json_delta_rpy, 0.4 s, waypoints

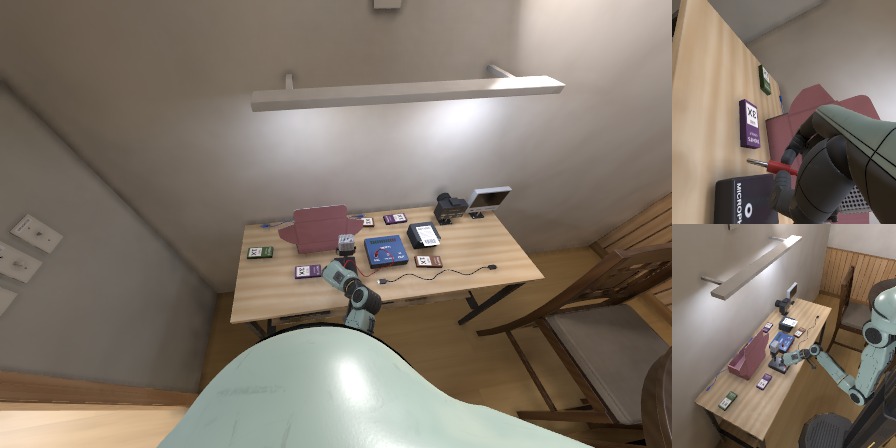R 516 -100 118, 49 -22 -84, 67 71 21, 2, tips 23 39 128, 25 67 131, 8 54 76, -14 51 68. Base. Camera 105 -14 947, 63 -12 -77, -19 -98 0

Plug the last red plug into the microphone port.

{"arm": {"position": {"x": 23.2, "y": -35.0, "z": 30.1}, "rotation": {"roll": -20.6, "pitch": -11.9, "yaw": 11.7}, "grip": 0.00, "thumb": {"thumb_x": 0.1, "thumb_y": 4.0, "thumb_z": -1.9}, "index": {"index_x": 0.9, "index_y": -4.0, "index_z": -1.9}, "middle": {"middle_x": 0.0, "middle_y": 0.0, "middle_z": -0.1}, "ring": {"ring_x": 0.0, "ring_y": -0.7, "ring_z": 0.0}}, "base": {"forward": -0.1, "left": 0.0, "turn_left": 0.0}}
